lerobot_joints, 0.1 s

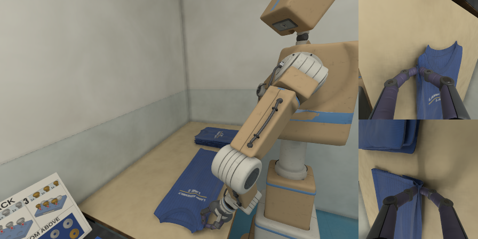R joints 43 43 -125 89 23 -45 -84, 331 -316 27, 57 1 -82, -82 -6 -57, 1, tips 0 -8 146, 0 10 146. L joints 36 45 -122 92 32 -47 -88, 296 315 27, 57 1 -82, 82 5 57, 1, tips 0 9 146, 0 -9 146. Torso joints 686. Base. Camera 53 862 692, 49 -82 -31, -87 -49 -9
{"right_j1.pos": 42.9, "right_j2.pos": 43.4, "right_j3.pos": -124.8, "right_j4.pos": 88.9, "right_j5.pos": 22.9, "right_j6.pos": -44.6, "right_j7.pos": -84.3, "right_grip.pos": 1, "right_thumb_x.pos": 0.0, "right_thumb_y.pos": -7.7, "right_thumb_z.pos": 146.1, "right_index_x.pos": 0.0, "right_index_y.pos": 9.9, "right_index_z.pos": 146.1, "left_j1.pos": 35.8, "left_j2.pos": 45.2, "left_j3.pos": -121.9, "left_j4.pos": 92.5, "left_j5.pos": 32.2, "left_j6.pos": -47.3, "left_j7.pos": -88.0, "left_grip.pos": 1, "left_thumb_x.pos": 0.0, "left_thumb_y.pos": 8.7, "left_thumb_z.pos": 145.9, "left_index_x.pos": 0.0, "left_index_y.pos": -8.7, "left_index_z.pos": 146.4, "t1.pos": 685.7, "forward.pos": 0.0, "left.pos": 0.0, "turn_left.pos": 0.0}

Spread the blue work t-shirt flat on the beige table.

{"right_j1.pos": 42.7, "right_j2.pos": 43.4, "right_j3.pos": -124.9, "right_j4.pos": 88.8, "right_j5.pos": 23.3, "right_j6.pos": -44.5, "right_j7.pos": -84.5, "right_grip.pos": 0, "right_thumb_x.pos": 0.0, "right_thumb_y.pos": 13.3, "right_thumb_z.pos": 134.1, "right_index_x.pos": 0.0, "right_index_y.pos": -20.3, "right_index_z.pos": 128.4, "left_j1.pos": 35.8, "left_j2.pos": 45.1, "left_j3.pos": -122.0, "left_j4.pos": 92.5, "left_j5.pos": 32.4, "left_j6.pos": -47.4, "left_j7.pos": -88.1, "left_grip.pos": 0, "left_thumb_x.pos": 0.0, "left_thumb_y.pos": -12.4, "left_thumb_z.pos": 134.0, "left_index_x.pos": 0.0, "left_index_y.pos": 20.7, "left_index_z.pos": 128.0, "t1.pos": 685.7, "forward.pos": 0.0, "left.pos": 0.1, "turn_left.pos": 0.0}
